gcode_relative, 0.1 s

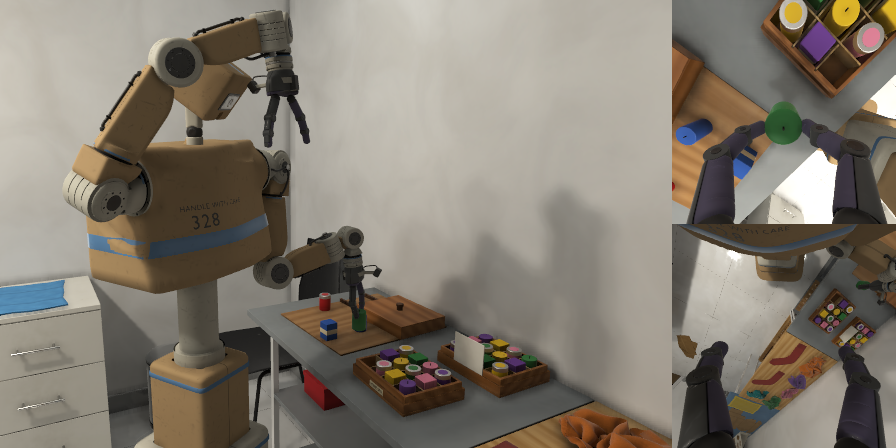R 239 57 709, 14 0 -99, 0 100 0, 126, tips 0 -74 146, 0 74 147. L 204 487 160, 13 3 -99, 21 -98 -1, 37, tips 0 27 145, 0 -27 146. Base. Camera 947 -972 781, -48 85 -21, 87 50 1

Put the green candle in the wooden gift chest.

T2 G91 G1 X17.9 Y-16.2 Z-0.6 A0.0 B0.0 C0.0 S22.1
